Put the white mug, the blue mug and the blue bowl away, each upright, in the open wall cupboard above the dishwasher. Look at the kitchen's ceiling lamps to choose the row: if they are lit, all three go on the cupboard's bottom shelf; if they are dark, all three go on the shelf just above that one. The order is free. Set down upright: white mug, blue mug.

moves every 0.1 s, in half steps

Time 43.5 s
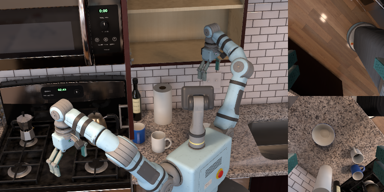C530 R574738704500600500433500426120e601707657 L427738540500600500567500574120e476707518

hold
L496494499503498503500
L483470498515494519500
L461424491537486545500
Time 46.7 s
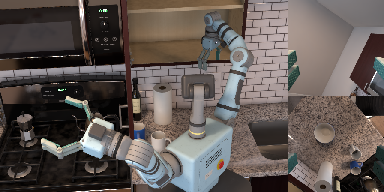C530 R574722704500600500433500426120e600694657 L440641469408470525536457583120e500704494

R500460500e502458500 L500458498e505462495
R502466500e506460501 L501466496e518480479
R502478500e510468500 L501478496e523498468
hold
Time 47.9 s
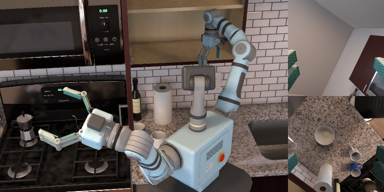C530 R574724705503600495433499426120e602687660 L440635467408470524536457583120e504700489

R508620515478500487500
R508650506474494485500
R504672489473486490500
R493690463472480496500
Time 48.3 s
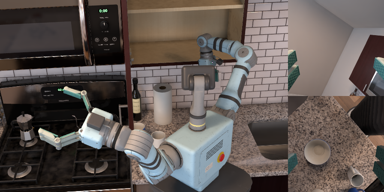C530 R575760704514596476438490422120e608701673 L440635468408470525536457583120e504700489

R481694437475472506500
R465684418482466519500
R441666415492462537500
R416642429502462553500
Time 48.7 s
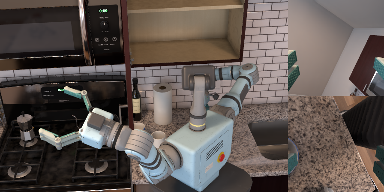C530 R566800687505595468464472411120e617728684 L440635468408470525536457583120e504699489

R392612451511466567500e531650501
R374582470520470576500e526658488
R369550483525476574500e513634476
R380522489526482568500
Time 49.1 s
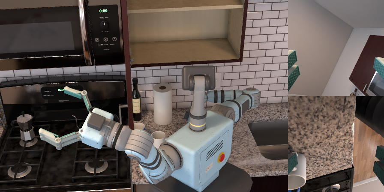C530 R541816679463590478499477403120e621759682 L440635468408470525536457583120e504699489

R399502489524488558500
R422492491519494547500
R450490495514496532500
R478494501506498515500
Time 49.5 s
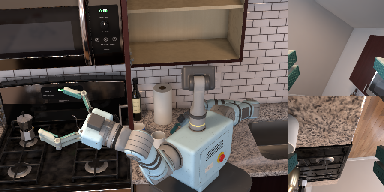C530 R527815677440578486510490401120e621773677 L440635468408470524536457583120e504700489

R493498504
hold
hold
hold
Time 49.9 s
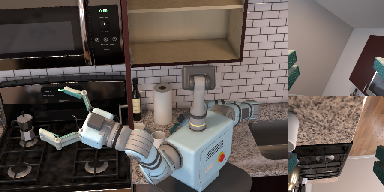C530 R526815678439578486510490401120e621773677 L440635468408470525536457583120e504700489

hold
R494512526504510507500
R485524553508520515500
R488530562508524519500
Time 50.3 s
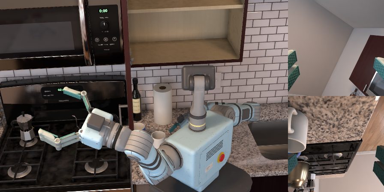C530 R524818685432573494501493400120e622775676 L440635468408470525536457583120e504700489

R491530568511528520497
R496528564511528520500
R502528561511528520500
R506530554508526519500
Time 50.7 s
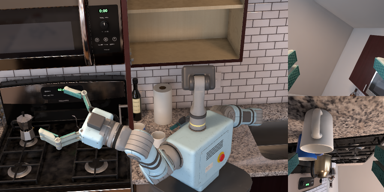C530 R524825698423562513482499402117e624779671 L440635468408470525536457583120e504700489

R510528543508522517500
R512524534508520515500
R512520526507518511497
R508514517504512507500
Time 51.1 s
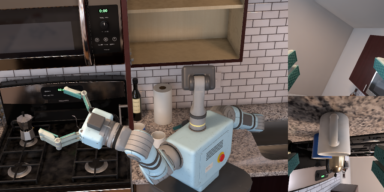C530 R526829705419553526470500405114e625785665 L440635468408470525536457583120e504699489

hold
hold
hold
hold
hold
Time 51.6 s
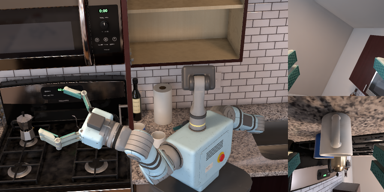C530 R526830705419553527469500405114e625786664 L440635468408470524536457583120e504699489

R479518515501502498500
R455534527
R439534520498498500500
R439530510
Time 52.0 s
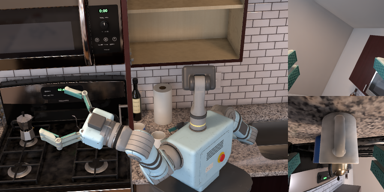C530 R518835709419553527469501405114e614800659 L440635468408470525536457583120e504699489

R446526508498498500500
R459522509
R474520510
R483516508501502498500
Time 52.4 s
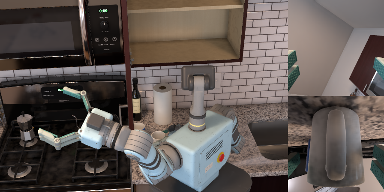C530 R508841711419552525470500404114e600808657 L440635468408470524536457583120e504699489

hold
hold
hold
R500502500500500500460
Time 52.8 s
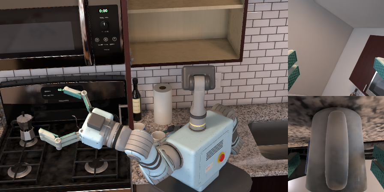C530 R507842711419553526470501405114e599809656 L440635468408470524536457583120e504699489

R500502500500500500460
R500500502500500500460
R500500502500500500460
R500500500500500500460
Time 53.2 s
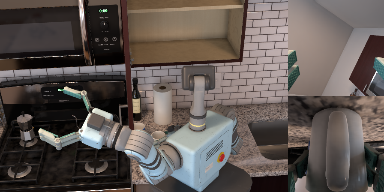C530 R507842712419553526470501405075e598809657 L440635468408470524536457583120e504700489

R500500500498500500490
R500500500498500500490
R500500500500500500490
hold
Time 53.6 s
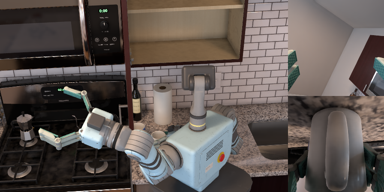C530 R507842712419553526470500405075e598809657 L440635468408470525536457583120e504700489

hold
hold
hold
R500476500
R496450501
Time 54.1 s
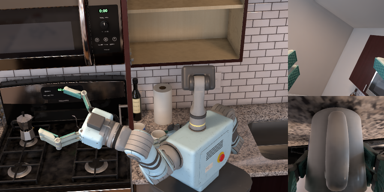C530 R507839712420553526469500405075e599809657 L440635468408470525536457583120e504700489

R487430505500498500500
R478418509500494500500
R472406513500492502500
R468398514500492502500
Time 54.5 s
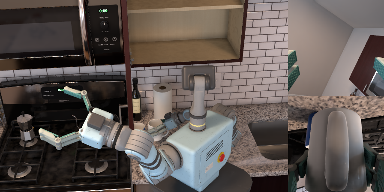C530 R503821714419554523473500404075e597804665 L440635468408470524536457583120e504699489

R470396511500492502500
R471392509500494502500
R475394506500494502500
R478394503500494502500 L501500498
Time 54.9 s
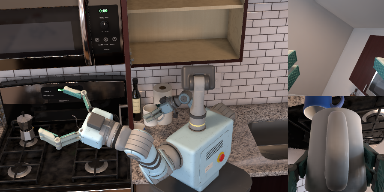C530 R497798716418554518478500402075e589798676 L440635468408470524536457583120e504700489

R482392502500494502500
R484390502502494501500
R487394499502496501500
R491390498500496502500
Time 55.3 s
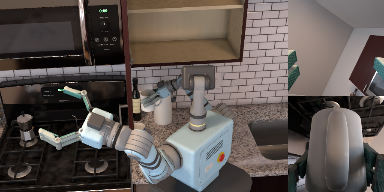C530 R494774716417554516482500402075e578789685 L440635468408470524536457583120e504699489

R495390497
R499390496500498502500
R501390496
R505392497501500504500
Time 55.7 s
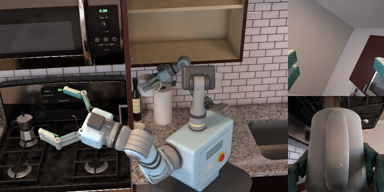C530 R494751715417554514483500401075e567775692 L440635468408470524536457583120e504699489

R509390502
R510390508501504504500
R513394520503508505500
R514398532504514507500
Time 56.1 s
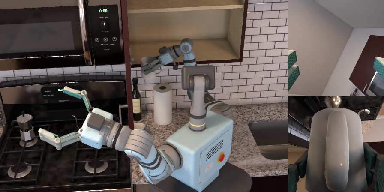C530 R497728718416552517480500402075e558758695 L440635468408470524536457583120e504699489

R512408551502520508500
R509420564501528506500
R508444570502534501500
R506468569501538498500
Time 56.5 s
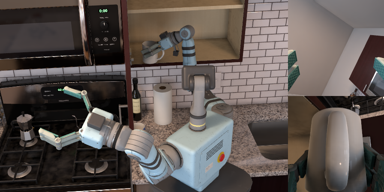C530 R499714732421551533462499408075e553742694 L440635468408470524536457583120e504699489

R506482562501540498500
R506490552501540498500
R506492546501540498500
R510494543501540498500
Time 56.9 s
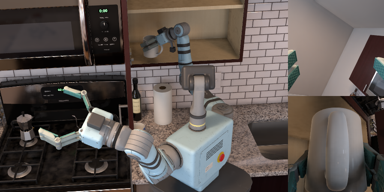C530 R501712744434553553437500422075e548737692 L440635468408470524536457583120e504699489

R509496541501538498500
R509498537500538500500
R510502535502538500500
R512504534502538500500
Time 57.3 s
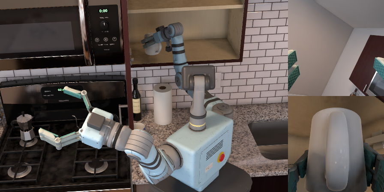C530 R503712752452554569418500443075e543735689 L440635468408470524536457583120e504699489

R512506534502538500500
R512510534502538500500
R510516535502534500500
R506518536502530500500
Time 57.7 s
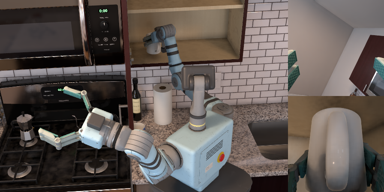C530 R505715760472554579406500466075e539735687 L440635468408470524536457583120e504699489

R499516539500520502500
R494514538500510502500
R494520528
R496526517
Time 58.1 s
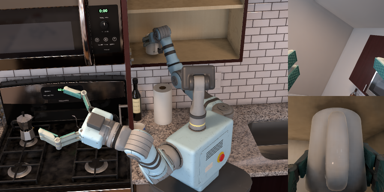C530 R504720767477554581404499473075e538732686 L440635468408470525536457583120e504699489

R498524509502500500500
R500516502
R500508498
hold
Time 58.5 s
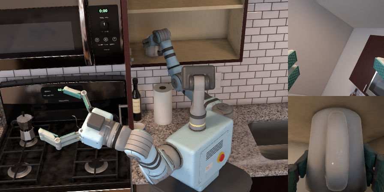C530 R504722768477553582404500473075e538736687 L440635468408470524536457583120e504699489

hold
hold
R500498500500500500500
hold
hold
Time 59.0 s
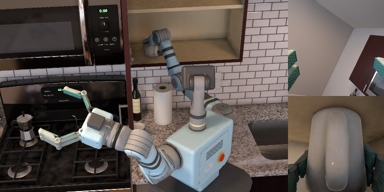C530 R504722768478553582404500473075e538736686 L440635468408470525536457583120e504699489

hold
hold
R502500500500500500532
hold
hold
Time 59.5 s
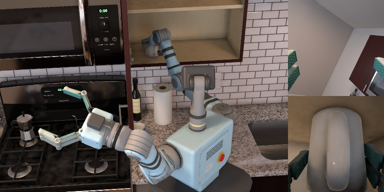C530 R504722768478553582404500473097e538736687 L440635468408470524536457583120e504699489

hold
hold
hold
R501500494
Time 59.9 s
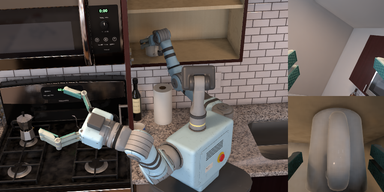C530 R504722768478553582404500473107e538736687 L440635468408470525536457583120e504699489

R506498474
R513494452501500496500
R517486430505502485500
R516480420511502475500
